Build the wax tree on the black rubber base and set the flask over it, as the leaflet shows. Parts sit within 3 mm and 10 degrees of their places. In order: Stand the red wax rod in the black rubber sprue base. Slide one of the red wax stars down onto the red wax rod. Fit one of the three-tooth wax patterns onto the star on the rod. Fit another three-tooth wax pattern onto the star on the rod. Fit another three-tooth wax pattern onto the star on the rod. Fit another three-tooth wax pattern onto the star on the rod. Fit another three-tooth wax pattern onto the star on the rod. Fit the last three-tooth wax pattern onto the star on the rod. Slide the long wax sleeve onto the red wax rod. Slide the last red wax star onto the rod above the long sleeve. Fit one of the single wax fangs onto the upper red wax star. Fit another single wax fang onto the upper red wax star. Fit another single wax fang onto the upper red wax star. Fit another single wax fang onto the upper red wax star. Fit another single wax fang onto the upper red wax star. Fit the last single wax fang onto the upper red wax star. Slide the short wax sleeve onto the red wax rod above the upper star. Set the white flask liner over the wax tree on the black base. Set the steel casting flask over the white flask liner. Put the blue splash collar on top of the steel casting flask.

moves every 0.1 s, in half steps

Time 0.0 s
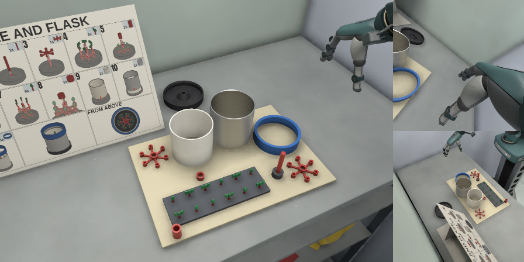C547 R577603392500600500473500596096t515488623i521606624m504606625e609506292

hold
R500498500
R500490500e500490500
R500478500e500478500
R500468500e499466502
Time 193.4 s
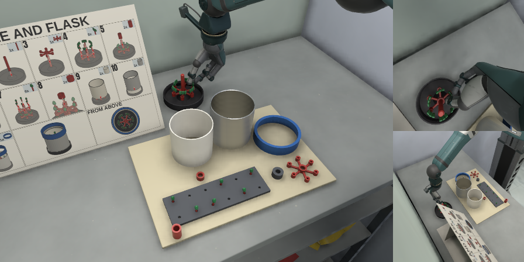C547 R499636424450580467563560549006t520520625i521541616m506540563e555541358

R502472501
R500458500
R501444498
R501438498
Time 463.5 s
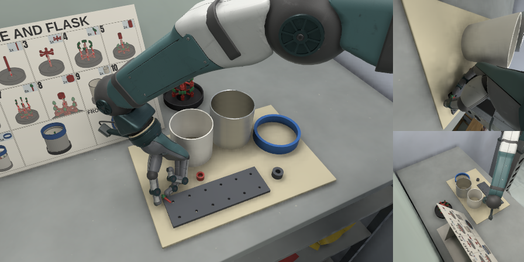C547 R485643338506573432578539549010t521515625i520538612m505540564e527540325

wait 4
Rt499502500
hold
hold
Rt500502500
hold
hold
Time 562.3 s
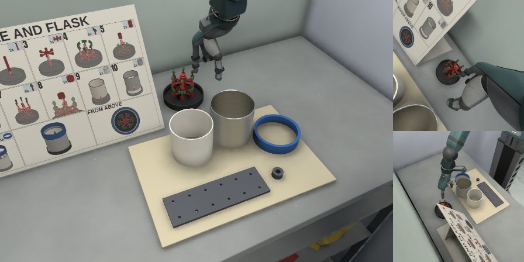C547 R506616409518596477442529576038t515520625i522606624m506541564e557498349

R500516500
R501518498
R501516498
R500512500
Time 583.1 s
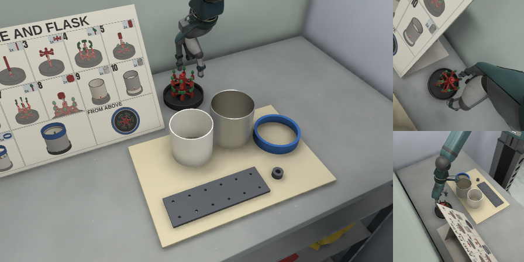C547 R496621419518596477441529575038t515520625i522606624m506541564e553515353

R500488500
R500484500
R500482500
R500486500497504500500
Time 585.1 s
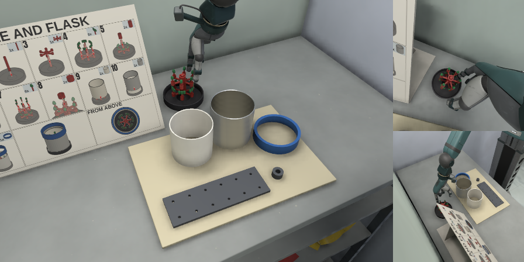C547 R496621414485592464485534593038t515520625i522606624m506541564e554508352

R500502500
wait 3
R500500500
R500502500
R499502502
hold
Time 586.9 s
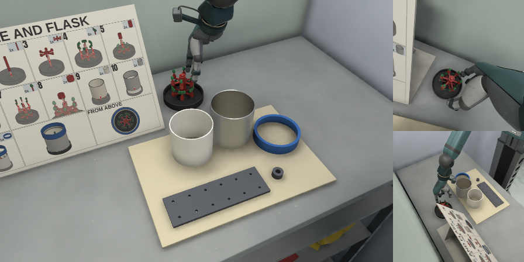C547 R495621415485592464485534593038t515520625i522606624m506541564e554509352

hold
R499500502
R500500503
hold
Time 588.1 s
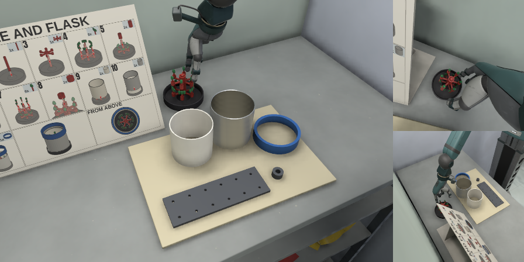C547 R495621415485592464485534593038t515520625i522606624m506541564e554509352

hold
hold
R502498501
hold
R503500500500502500500
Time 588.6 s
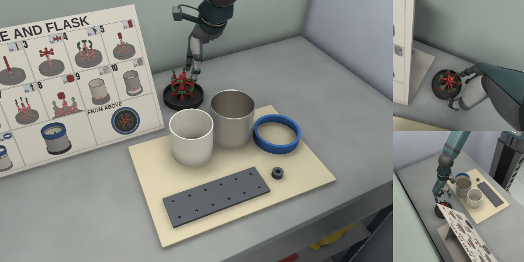C547 R496621415485592464485534593038t515520625i522606624m506541564e554509353

R503500500
R503498500
R503494500
R500490500
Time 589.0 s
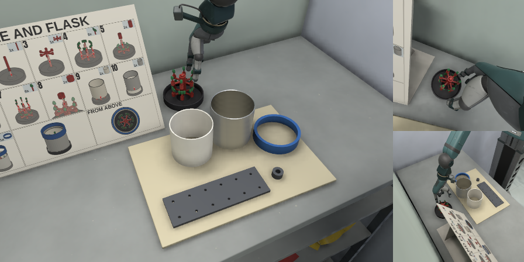C547 R496621415485592464486534593038t515520625i522606624m506541564e554509352

R500488500
R501488498
R503486500
R502476501
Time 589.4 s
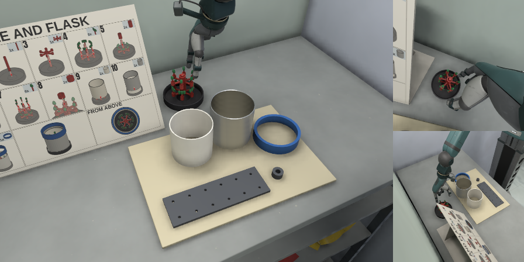C547 R496618415485592464486534593038t515520625i522606624m506541564e555507352

R500468500
R500466500
R500470500
R500482500
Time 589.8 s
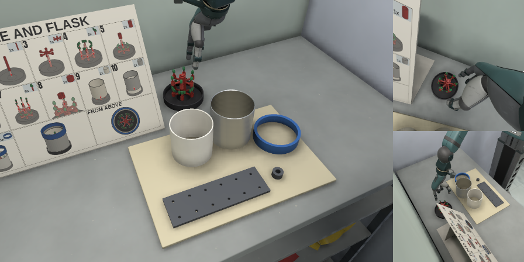C547 R496611415485592464486534593038t515520625i522606624m506541564e556502351

hold
hold
hold
R505504494503486497500
R512508489506472492500
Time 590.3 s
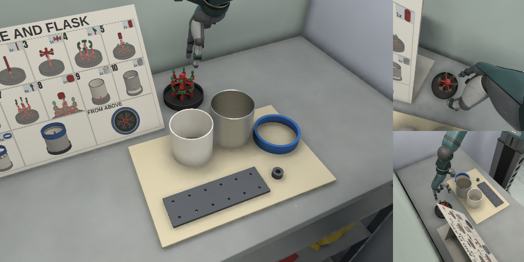C547 R497611415487592464483534593038t515520625i522606624m506541564e556502351

R517512486510458488500
R520514482513448485500
R521516481513444485500
R518514484511450486500
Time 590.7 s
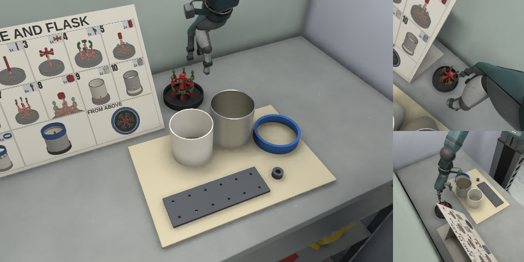C547 R501614412505595470458530586038t515520625i522606624m506541564e556500350

R512516489508464491500
R505518494505480494500
R503520497501490496500
R501522498
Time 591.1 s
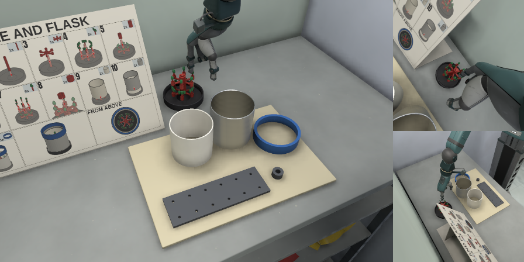C547 R503618410518596477441529575038t515520625i522606624m506541564e555501350

R500518500500500500500
R500512500
R500510500
R500508500
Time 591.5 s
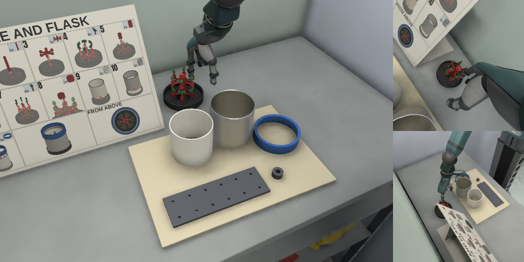C547 R503621410518596477441529575038t515520625i522606624m506541564e555504351

hold
hold
R500500500
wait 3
R501500498
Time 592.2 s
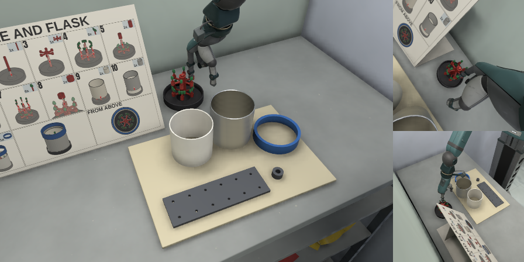C547 R503622410518596477441529575038t515520625i522606624m506541564e555504351

hold
R501500498
R503500497
hold
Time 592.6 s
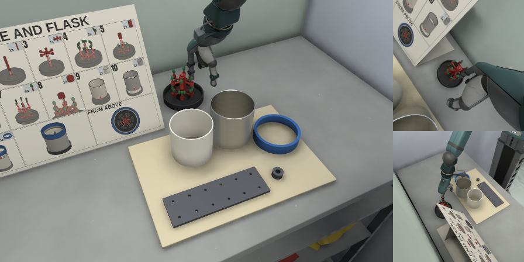C547 R504622410518596477441529575038t515520625i522606624m506541564e555504351

hold
R501500498
R503500500
R503500500
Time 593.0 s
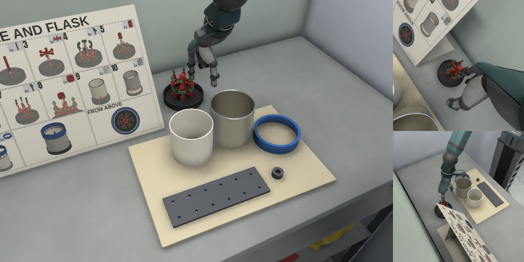C547 R504622409518596477441529575038t515520625i522606624m506541564e555503351

R503500500
R503500500
R503500500
R503500500
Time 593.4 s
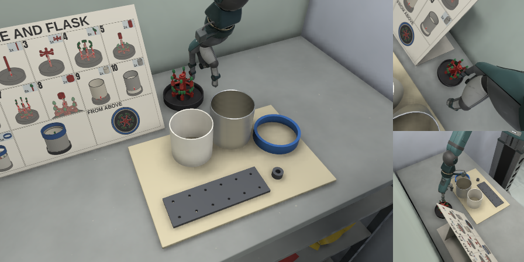C547 R504622409518596477441529575038t515520625i522606624m506541564e555503351

hold
hold
R502500501500502500500
hold
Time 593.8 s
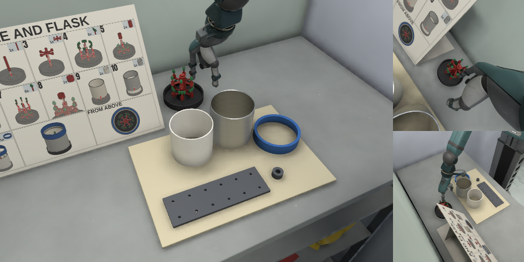C547 R505622409518596477441529576038t515520625i522606624m506541564e555503351

R503500503
hold
hold
hold
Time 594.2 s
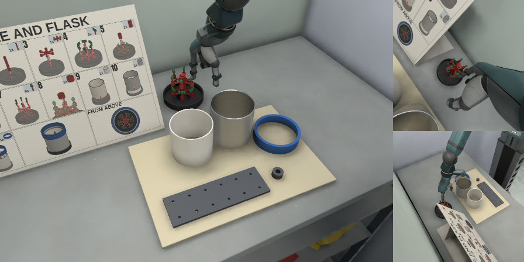C547 R505622410518596477442529576038t515520625i522606624m506541564e555503351

hold
hold
R497498503
R495498503
R493498502
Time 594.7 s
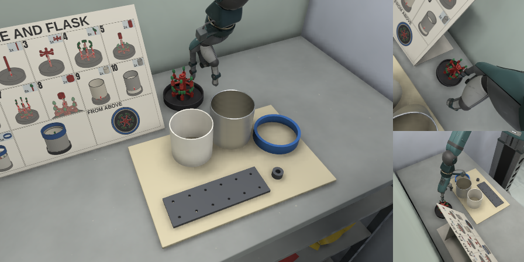C547 R505621410518596477442529576038t515520625i522606624m506541564e555503351

R493500499500498500500
hold
R498500499
hold
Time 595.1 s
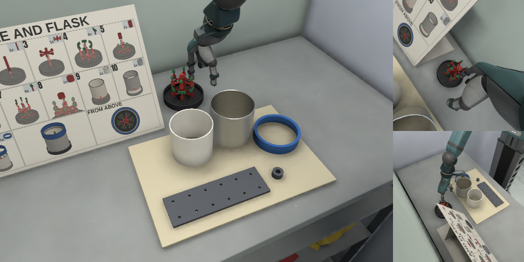C547 R504621410518596477441529575038t515520625i522606624m506541564e555504351

R500498497
hold
R500500497
hold
hold
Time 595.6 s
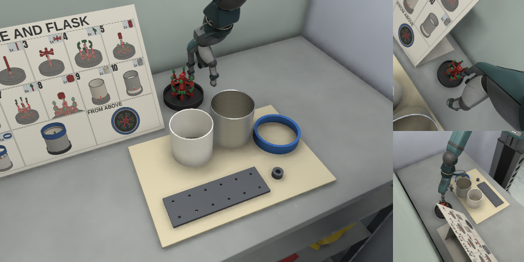C547 R503621409518596477441529575038t515520625i522606624m506541564e555504351

R501500498
hold
R503500500
R503500500
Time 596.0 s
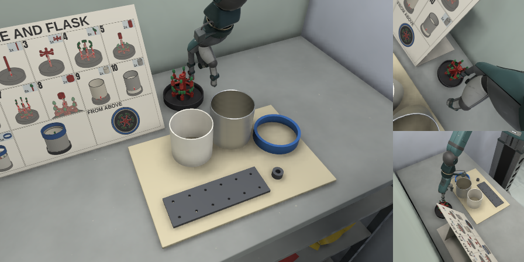C547 R504621409518596477441529575038t515520625i522606624m506541564e555503351

R503500500
R503500500
hold
hold
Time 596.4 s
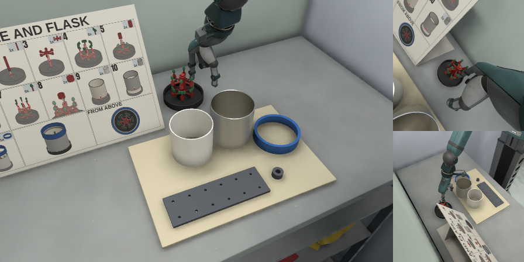C547 R504621409518596477441529575038t515520625i522606624m506541564e555503351

R502500501
hold
R502500504
R502500504500502500500
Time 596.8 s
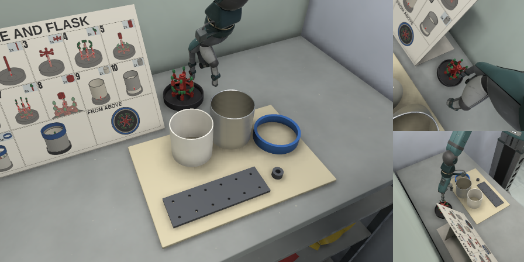C547 R504621410518596477441529575038t515520625i522606624m506541564e555503351

hold
hold
hold
R497498500
hold
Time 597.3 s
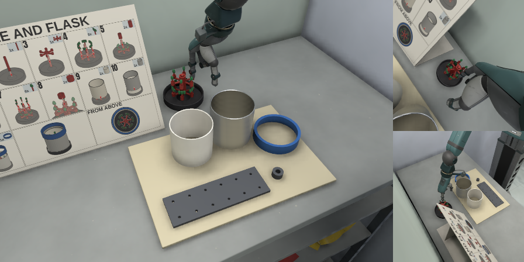C547 R504621410518596477442529576038t515520625i522606624m506541564e555503351

R497500500
R498500499
R500500497500498500500
hold
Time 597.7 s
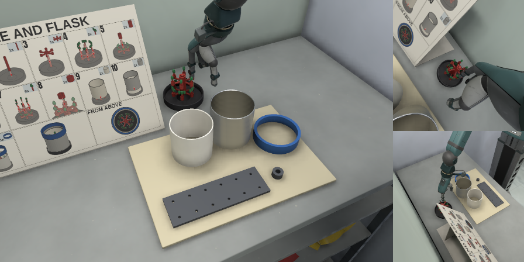C547 R504621410518596477441529575038t515520625i522606624m506541564e555503351

R500500497
R500500497
hold
hold
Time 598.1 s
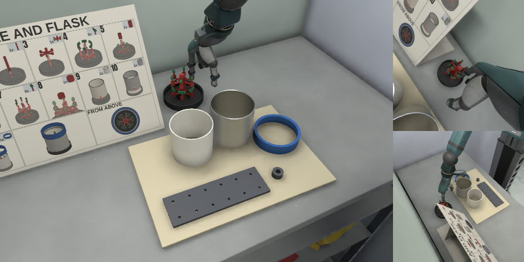C547 R504621409518596477441529575038t515520625i522606624m506541564e555503351

hold
R503500500
hold
R503500500
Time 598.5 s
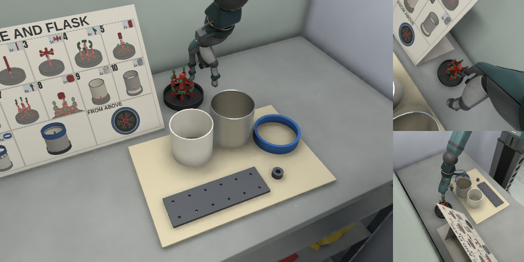C547 R504621409518596477441529575038t515520625i522606624m506541564e555503351

R503500500
R504500498
hold
hold
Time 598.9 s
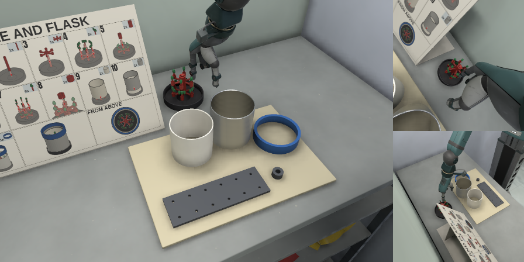C547 R505621409518596477441529575038t515520625i522606624m506541564e555503350

R501500498
R504500498
hold
R501498498
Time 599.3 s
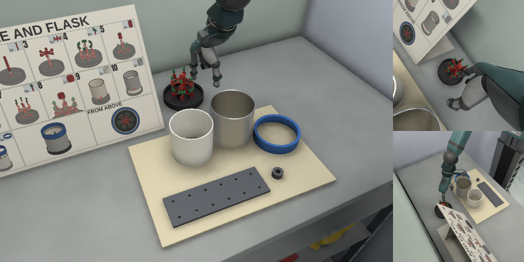C547 R505621409518596477441529575038t515520625i522606624m506541564e555502350

R501498498
hold
R502500501500502500500
R503500503
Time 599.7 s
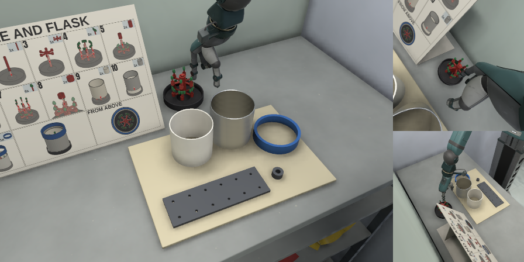C547 R506621408518596477442529576038t515520625i522606624m506541564e556502350

R503500503
R503500503
hold
hold
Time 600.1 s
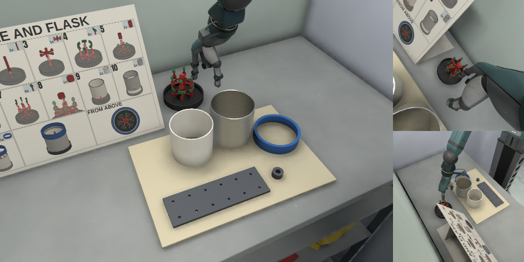C547 R506621409518596477442529576038t515520625i522606624m506541564e556502351

hold
hold
hold
R504500501501492498500
R508500499502482494500
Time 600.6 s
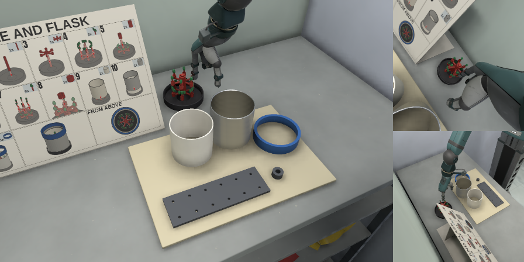C547 R506621409519596478440529575038t515520625i522606624m506541564e556502351

R510498498502476491500
R507496498503472490500
R505496497505470491500
R505498497505470491500
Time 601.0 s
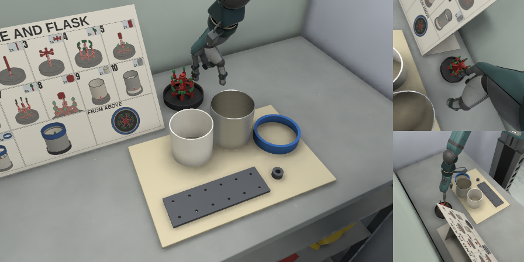C547 R508621409529595485429532563038t515520625i522606624m506541564e556502350

R503498497503470490500
R498498499503470490500
R496498499502472491500
R494498501502478494500
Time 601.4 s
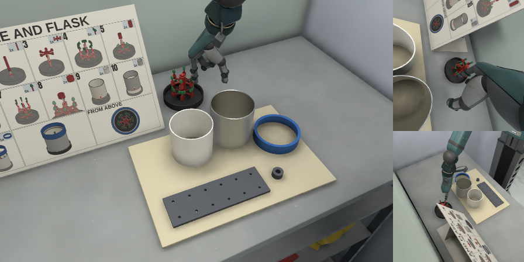C547 R509620409537593494419536547038t515520625i522606624m506541564e555502350

R496498502501488496500
hold
R501500498500498500500
hold
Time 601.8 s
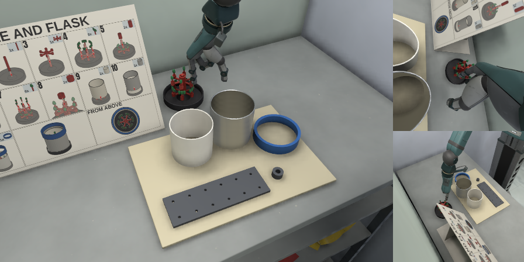C547 R508620409539592497417537542038t515520625i522606624m506541564e555502350

hold
R498500499
R496500499
R494500498
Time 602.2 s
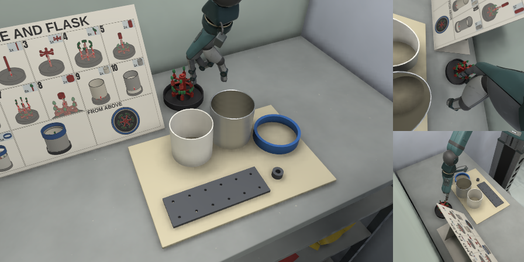C547 R508620409539592497417537542038t515520625i522606624m506541564e554502350

R494500498
hold
R499500502
hold
